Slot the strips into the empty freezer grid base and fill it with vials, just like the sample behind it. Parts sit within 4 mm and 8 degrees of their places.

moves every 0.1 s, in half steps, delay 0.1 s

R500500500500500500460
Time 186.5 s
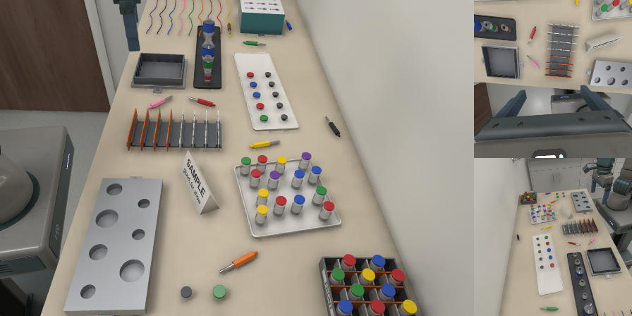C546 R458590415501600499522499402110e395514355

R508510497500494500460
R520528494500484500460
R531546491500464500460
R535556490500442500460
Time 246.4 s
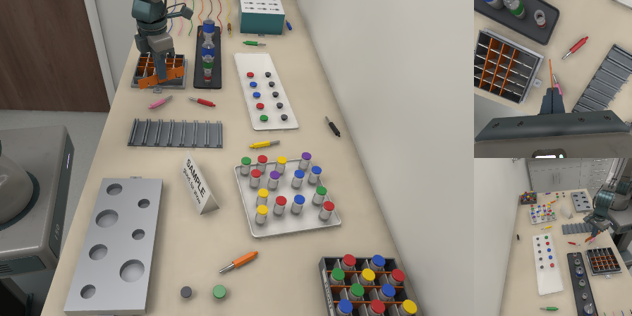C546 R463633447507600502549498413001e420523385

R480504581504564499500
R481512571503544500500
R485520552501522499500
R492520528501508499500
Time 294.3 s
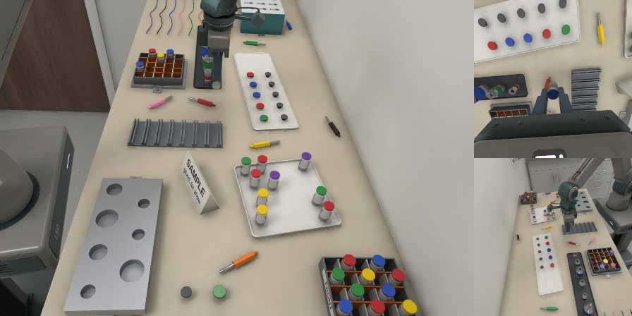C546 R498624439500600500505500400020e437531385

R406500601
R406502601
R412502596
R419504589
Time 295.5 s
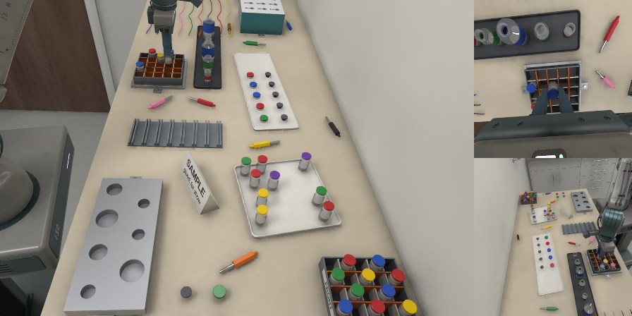C546 R464633476500600500505500400020e428537405

hold
R500502500
R499508499
R499516499
R499524499
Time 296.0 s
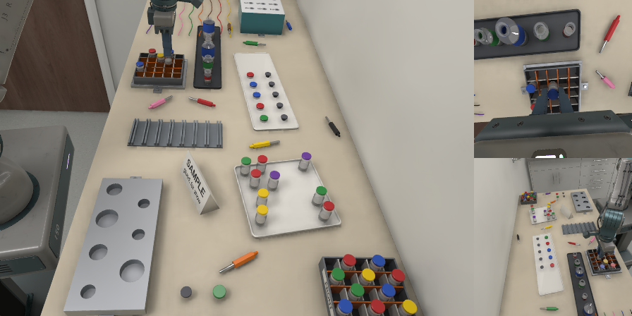C546 R464634476500600500505500400020e428537405

R500528500
R500528500
R500526500
R500526500
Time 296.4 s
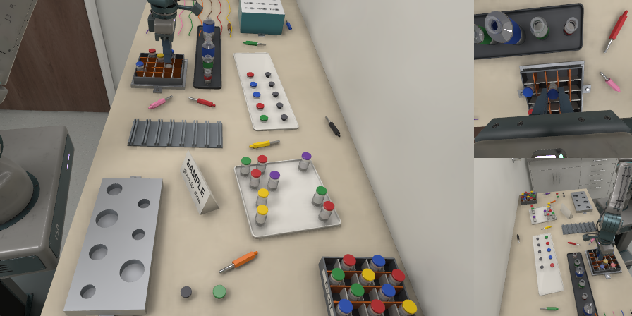C546 R463639476500600500505500400020e429539406

R501518499
hold
hold
R501504499499500499510
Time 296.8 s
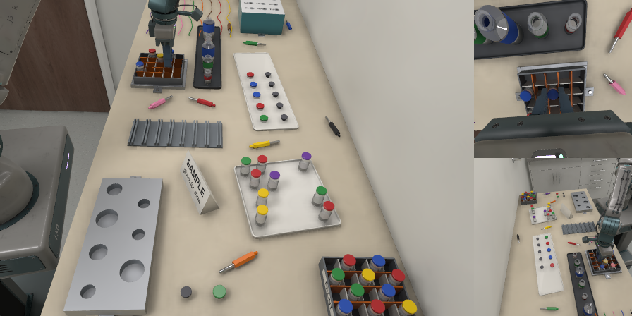C546 R463642476500600500505500400020e429540407

hold
R500502500500500500500
hold
R500486500
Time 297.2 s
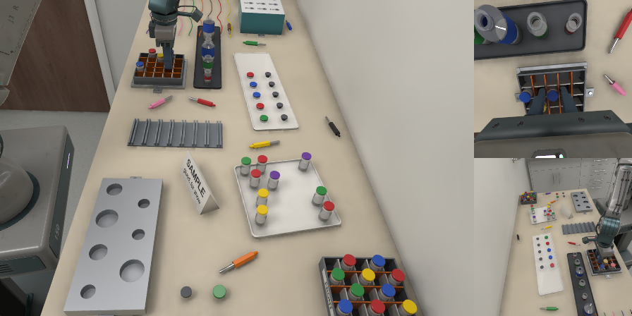C546 R464643476500600500505500400030e429540408

R500466500
R508452486
R525452460
R547464429
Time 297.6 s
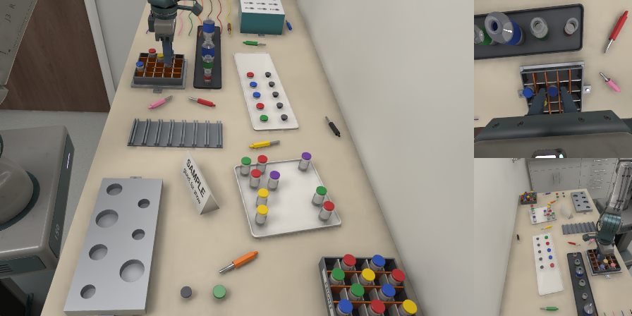C546 R464637476500600500505500400030e428538405

R565480405
R574492390
R578498386
R577500385
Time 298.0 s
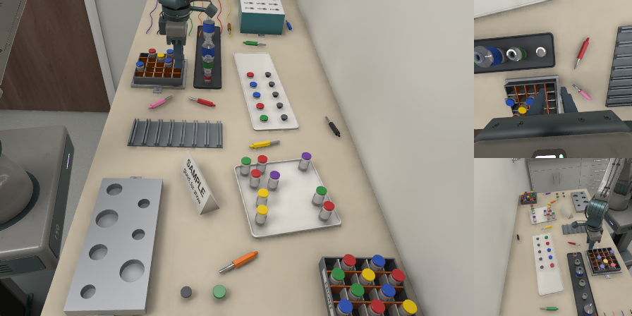C546 R476632458500600500505500400030e430532395

R577500385
R577500387
R577500387
R577500387
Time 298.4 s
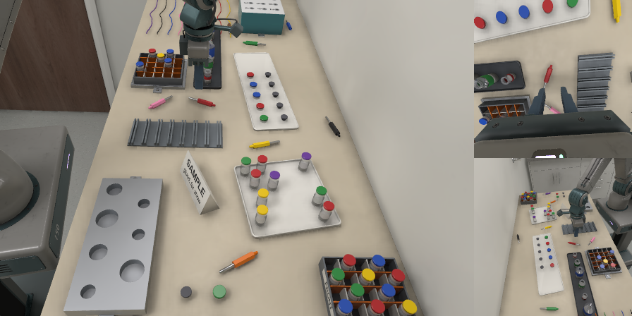C546 R491632435500600500505500400030e434529384

R575498386
R575498386
R577500387
R577500387
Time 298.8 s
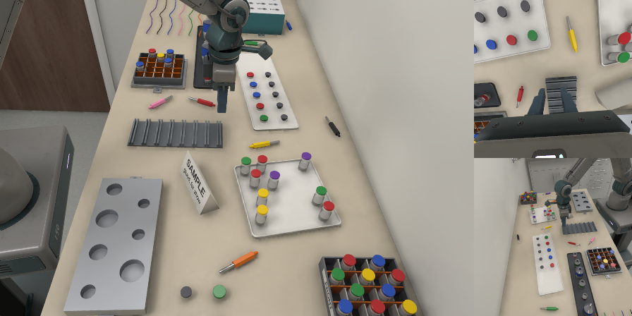C546 R506632412500600500505500400030e439529375

R575500389e539514454
R568502396
R560504410
R546510433
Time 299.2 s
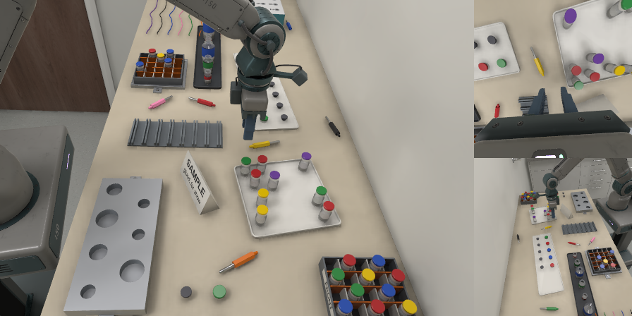C546 R521632390499600500505500400030e447532367

R532516456
R517516474
R508508489
R501502499
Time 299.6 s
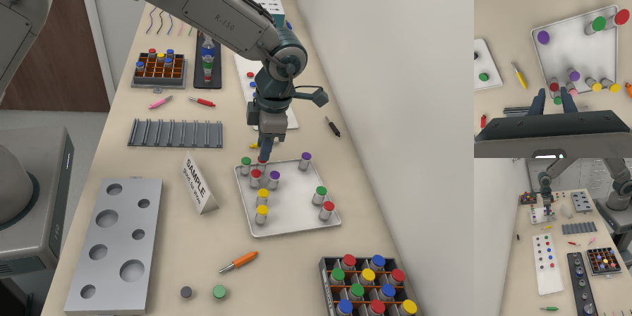C546 R528635380499600500505500400030e452535363

hold
hold
R500508500
R500516500
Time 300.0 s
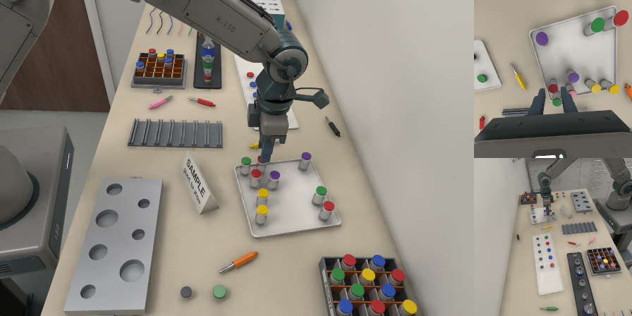C546 R528635380500600500505500400030e452535363

R500530500
R500536500
R500528500
hold
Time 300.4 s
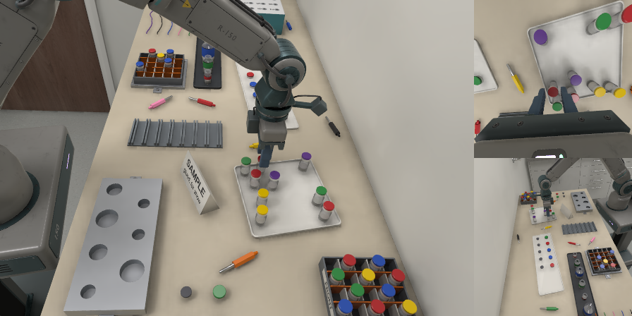C546 R528640380500600500505500400030e454537363

hold
hold
hold
R500500500501500499487
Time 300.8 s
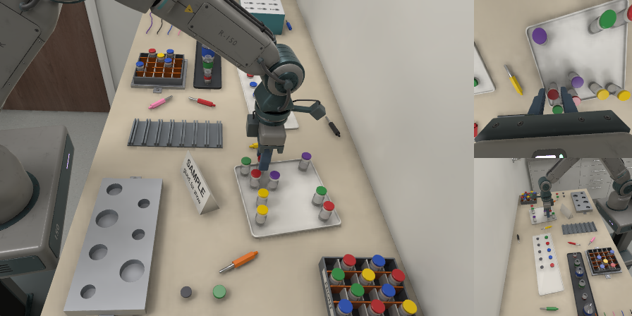C546 R528642380500600500505500400030e455537363

hold
hold
hold
R500486500499500501496
R500462500
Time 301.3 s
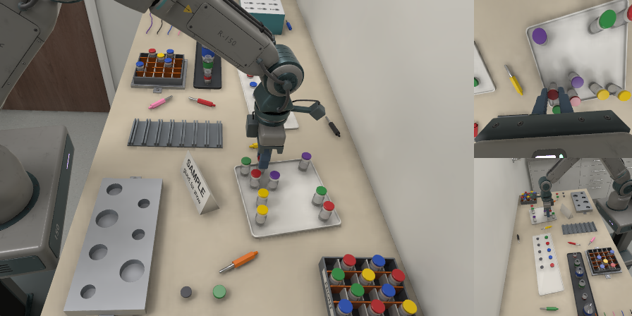C546 R528642380500600500505500400020e454537363

R497438503
R493422507
R481428531
R461450568
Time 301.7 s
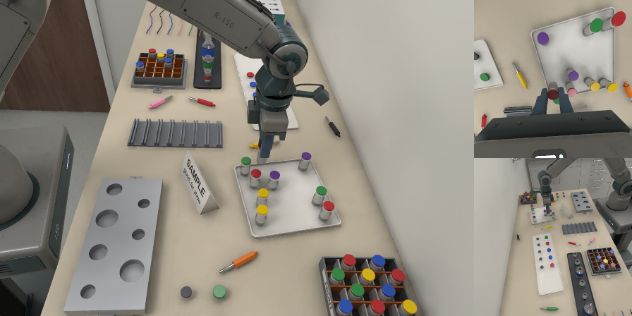C546 R528631380500600500505500400020e450533363

R443476601500500500500
R433492619
R429498624
R429500627
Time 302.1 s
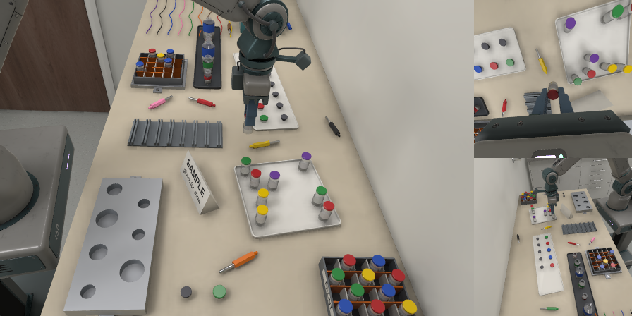C546 R518624398500600500504500400020e443529369

R429500627
R428500625
R429502624
R429500624
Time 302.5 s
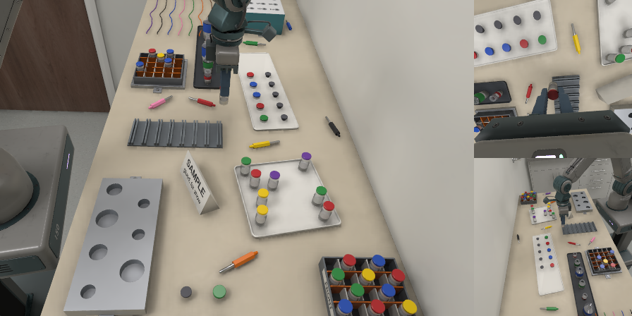C546 R504624423500600500504500400020e437528378

R429500627
R429500627
R429502627
R429502624
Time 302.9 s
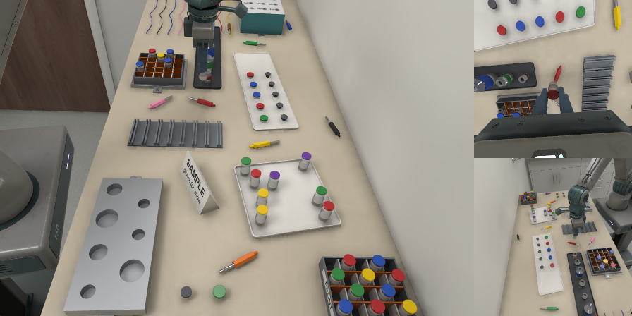C546 R489624448500600500504500400020e434531389

R431502620
R436504611
R447510594
R461522571
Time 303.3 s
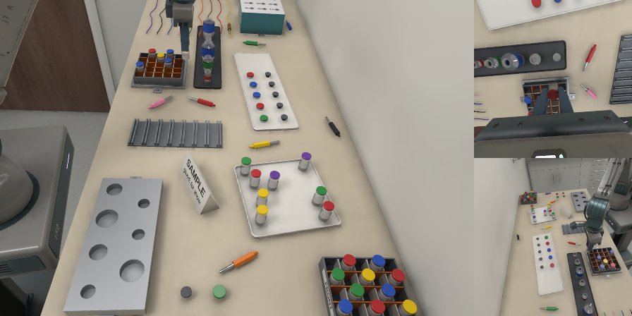C546 R476625473501600500504500400020e432537402

R476532544
R490540518
R497532503
R501518499
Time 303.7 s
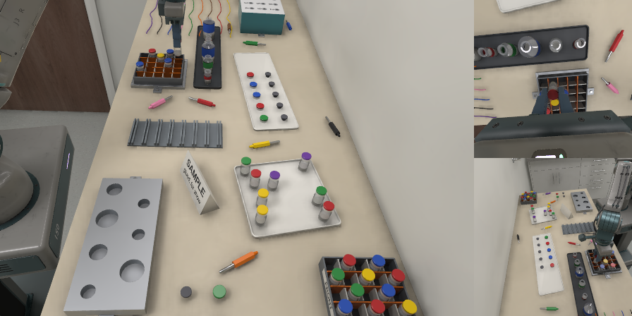C546 R470631483501600500505500400020e431542409

hold
R500500500499500501500
hold
hold
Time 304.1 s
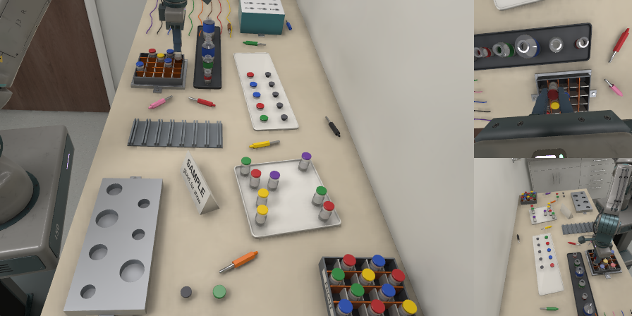C546 R470633483500600500504500400020e432543410

R501502499
R501506499
R501516499
R500524500
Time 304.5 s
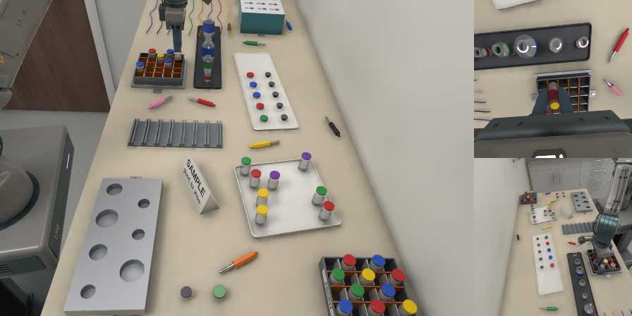C546 R470634483500600500504500400020e432543410

R500528500
R500526500
R500526500
R499526499
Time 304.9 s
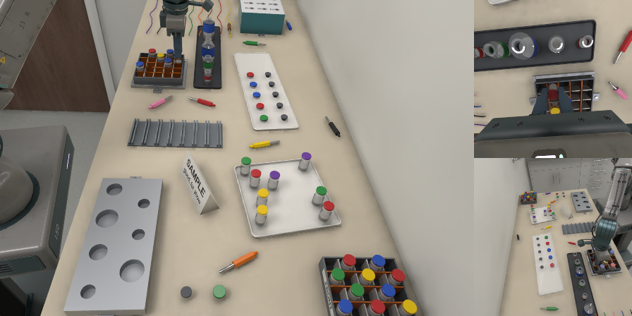C546 R470639483500600500504500400020e433545411

R499518499
hold
hold
R500502500500500500510
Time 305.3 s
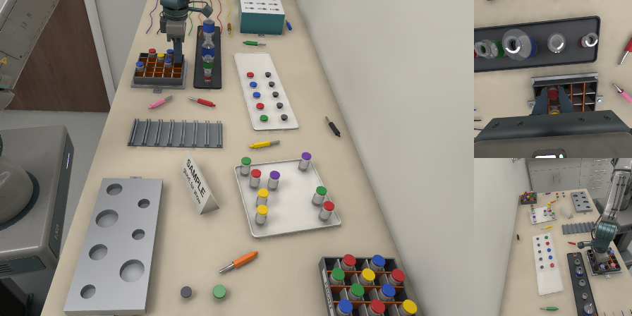C546 R470642483500600500505500400020e433546412

hold
hold
hold
R501486499
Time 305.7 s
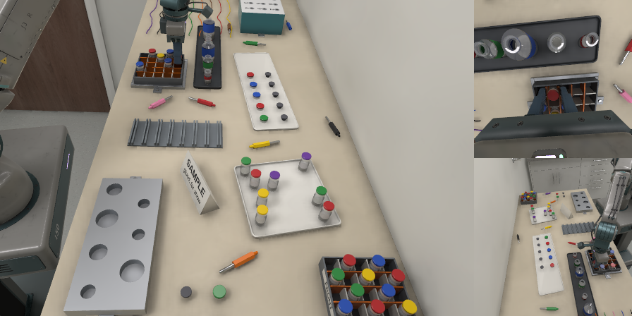C546 R470643483500600500505500400030e433546412

R501464499
R508448480
R524450447
R543466410500504500500
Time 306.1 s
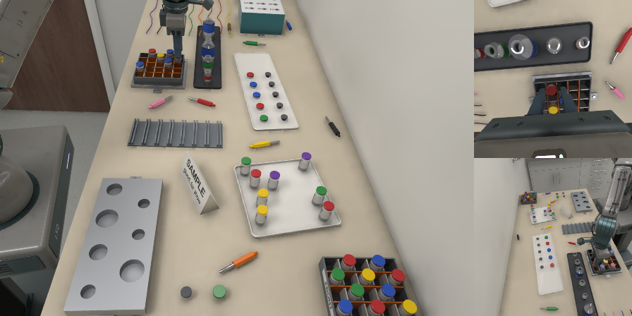C546 R471636481500600500505500400030e433544410

R555482386500506500500
R561494372500508500500
R562500368500510500500
R564500366500510500500
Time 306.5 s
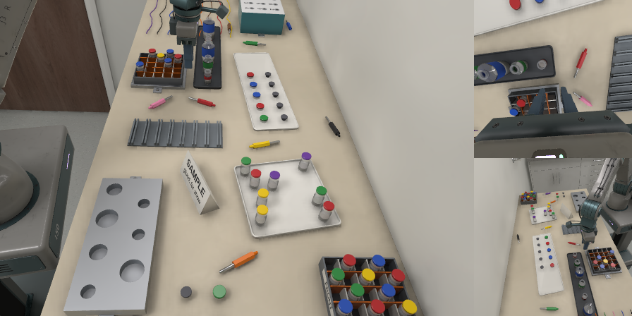C546 R482632458500600500500500400030e433535397

R562500368500510500500
R562500368499510501500
R564500369499510501500
R565500368499512499500
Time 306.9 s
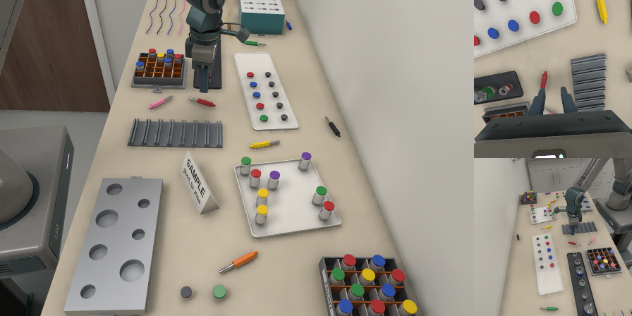C546 R494632431500600500493500400030e435529384

R562498368499512499500
R562498368500510500500
R564500369500510500500
R564502369500510500500
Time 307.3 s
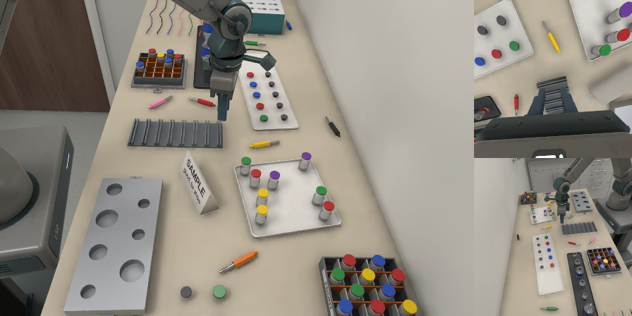C546 R507632405500600500486500401030e438528374

R562500371499510499500
R558502378500508500500
R553502392
R540508416500502500500
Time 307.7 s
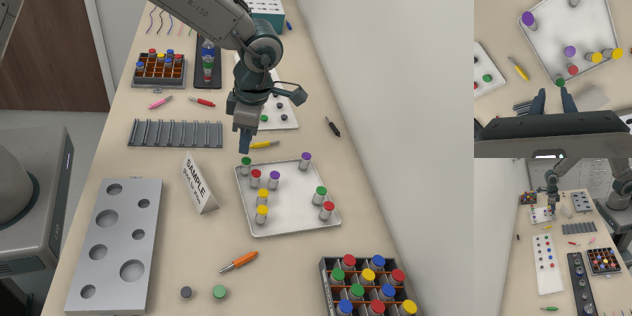C546 R519632379500600500480500402030e443529365

R526516445499502499500
R515516470
R507510487
hold
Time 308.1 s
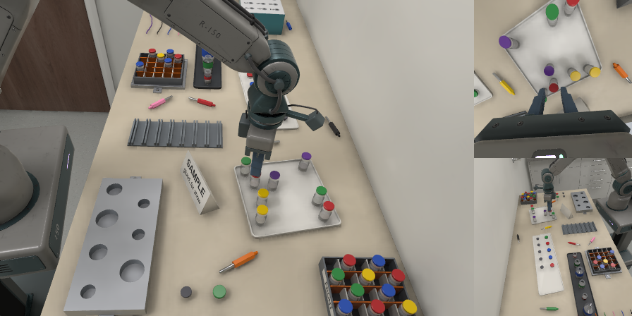C546 R524635369500600500479500402030e448531361

hold
hold
R500506500
R497516500
R497530500e513510493
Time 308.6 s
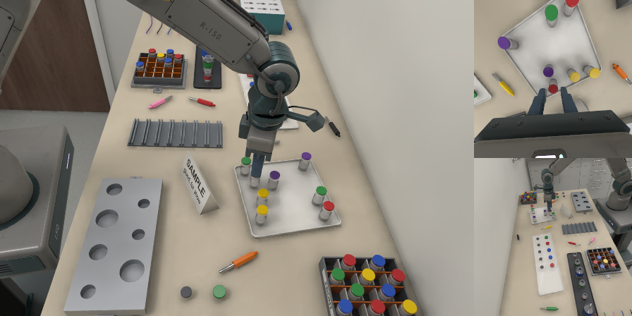C546 R524635369500600500479500402030e448532361

R500536500
R500526500
hold
R499500501
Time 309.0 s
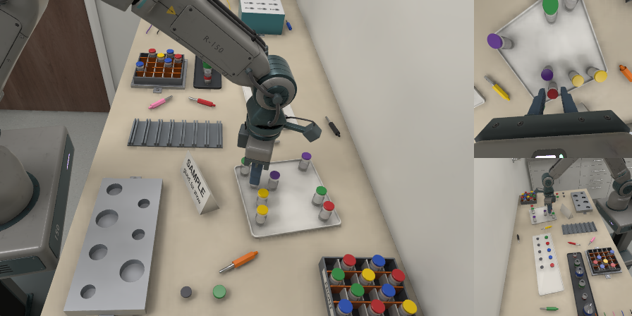C546 R524641369500600500479500402030e451534360

hold
hold
R500500500500500500487
hold
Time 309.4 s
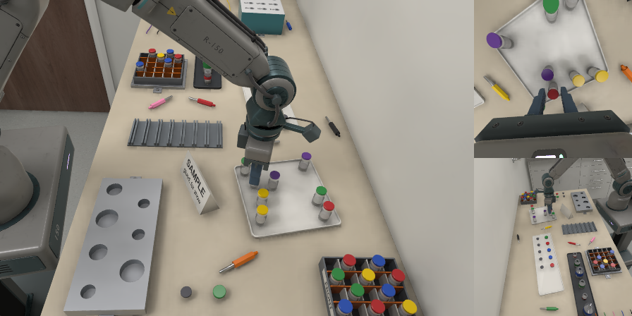C546 R524641369500600500479500402030e451534360

hold
hold
R500486500
R500462500500500500496
R497438503
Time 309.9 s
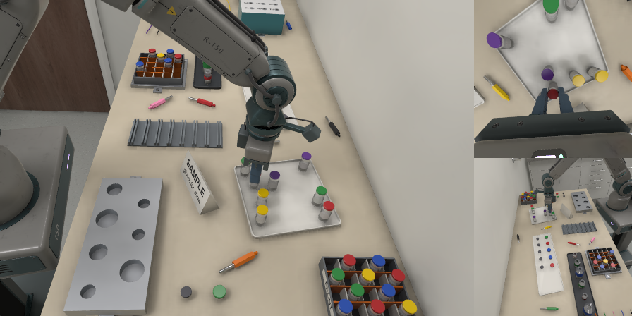C546 R524641369500600500479500402020e450533360

R493422507
R481428531500498500500
R457450567500496500500
R433476600499494501500
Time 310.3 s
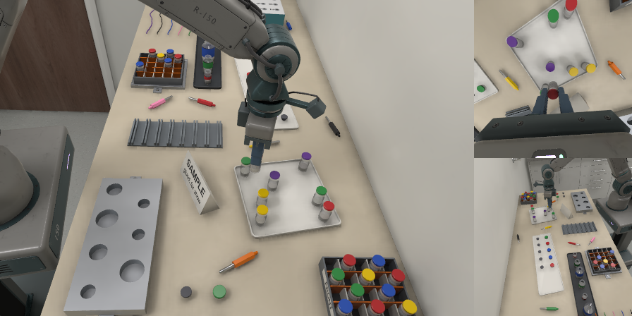C546 R522627371501600500479500402020e444529360

R422492617499492501500
R419498620501490501500
R419502620501490501500
R418500621501490501500
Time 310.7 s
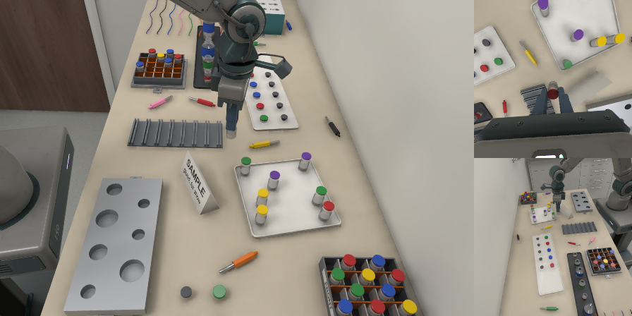C546 R508624393500600499484500401020e434524366

R418502621500488500500
R418500621500488500500
R419500620500490500500
R421500621501490501500
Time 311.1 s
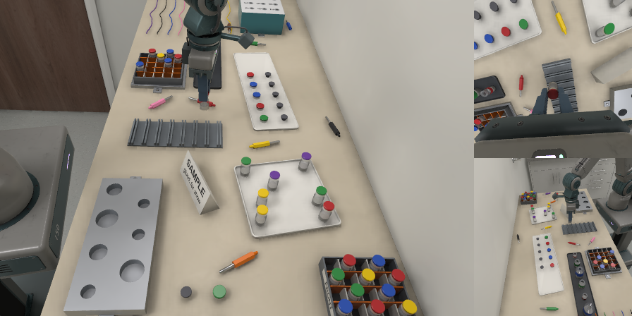C546 R492624417500600500492500400020e428523373

R421502621501490501500
R418500621500490500500
R418500621500490500500
R422500617500490500500
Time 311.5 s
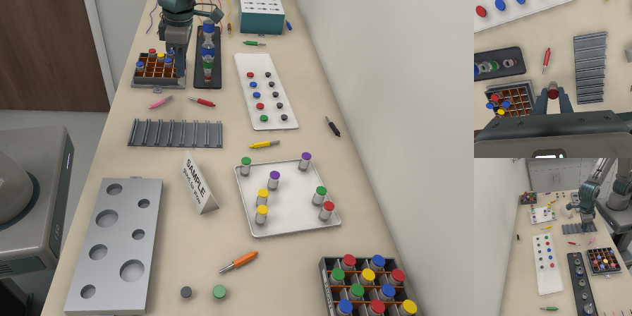C546 R476624442500600500498500400020e426524382

R428504608501492501500
R439510591501494501500
R453522568
R472532543
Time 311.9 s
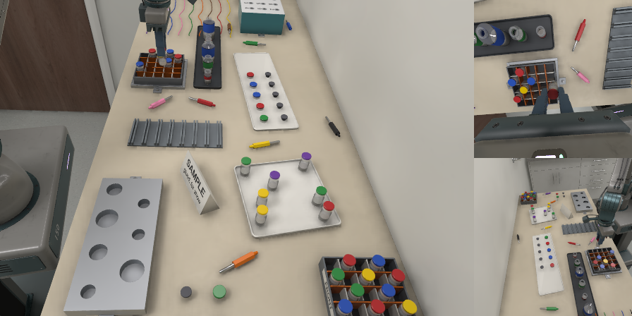C546 R461625464500600500504500400020e425528393

R486540520
R497534506
hold
hold
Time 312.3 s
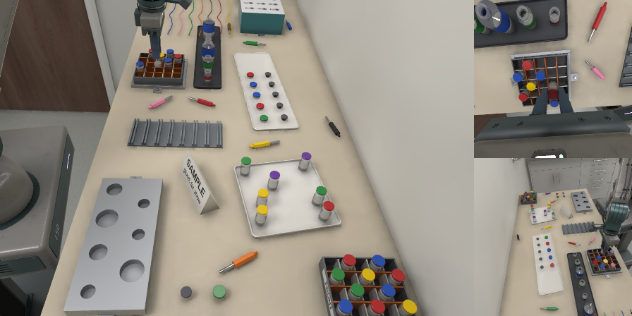C546 R457632469500600500505500400020e426532398

hold
hold
R501504499
R501508499
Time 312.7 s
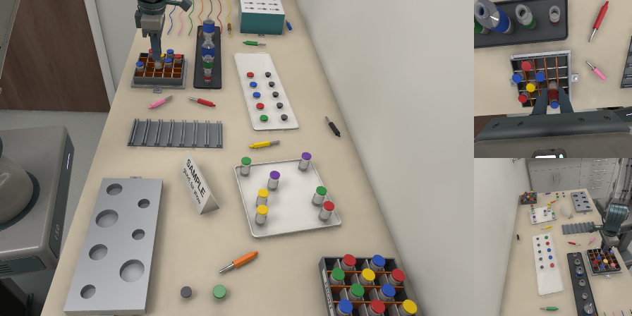C546 R457633469500600500505500400020e426532398

R501518499
R500524500
R500528500
R500528500
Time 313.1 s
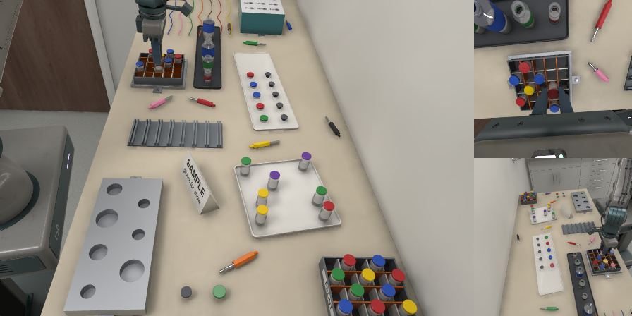C546 R457637469500600500505500400020e426533399

R500528500
R500526500
R500516500
hold
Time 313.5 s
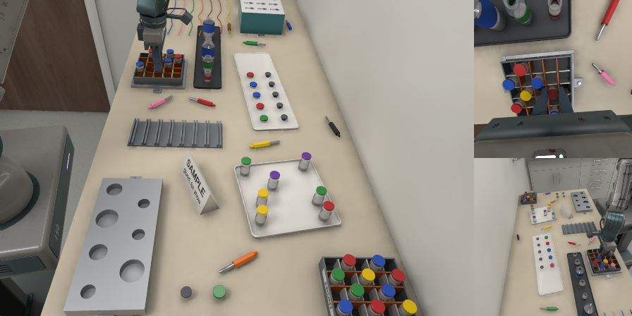C546 R457642469500600500505500400020e428535401

hold
R500504500500500500510
hold
hold
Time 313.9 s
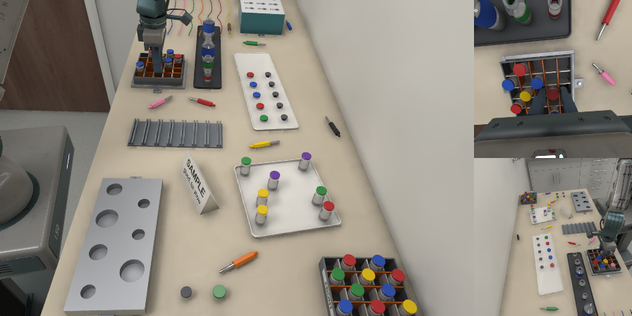C546 R457642469500600500505500400030e428535402

hold
R501486499
R501464499
R513450481
R532450453
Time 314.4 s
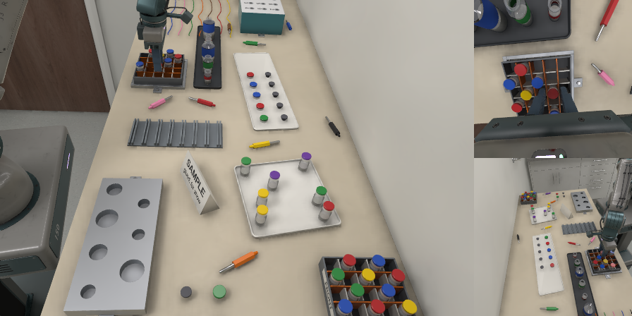C546 R457640469500600500505500400030e427534401

R553466420
R571482396
R578494383
R582498379
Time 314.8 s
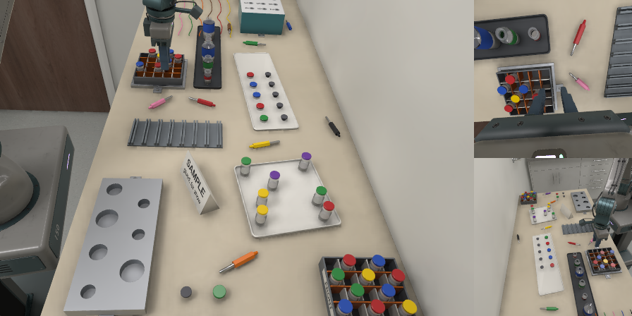C546 R467632455500600500505500400030e427528390

R581500380
R581500380
R581500380
R581500380
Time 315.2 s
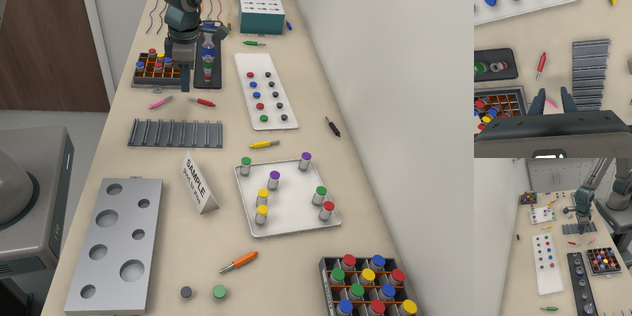C546 R483632431500600500505500400030e430525379

R582500379
R584500380
R581500380
R579500382499500499500
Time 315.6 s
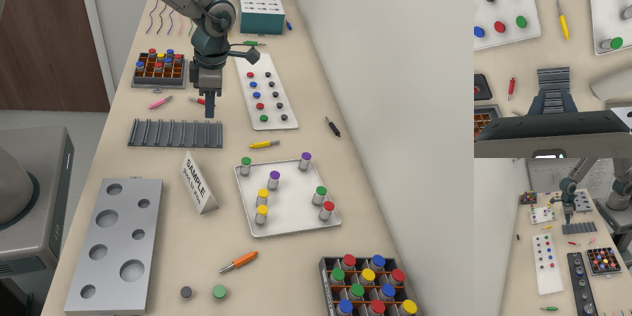C546 R499632407499600500505500400030e435525371

R574500390
R565504405
R552510425
R536516449
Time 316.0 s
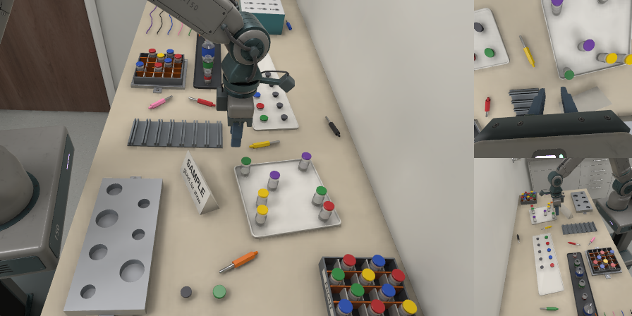C546 R514632385500600500505500400030e442528364

R520516472
hold
hold
hold
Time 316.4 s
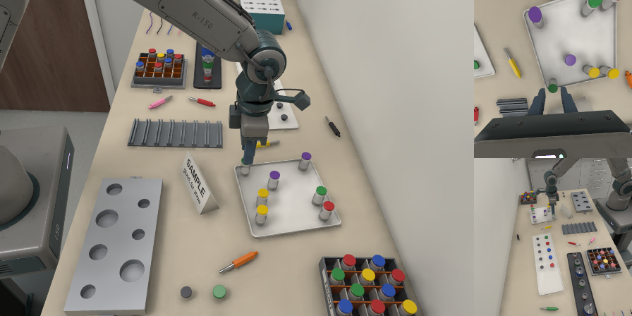C546 R519635377500600500505500400030e446530361

R500500500
hold
R500508500
R500516500
R500530500
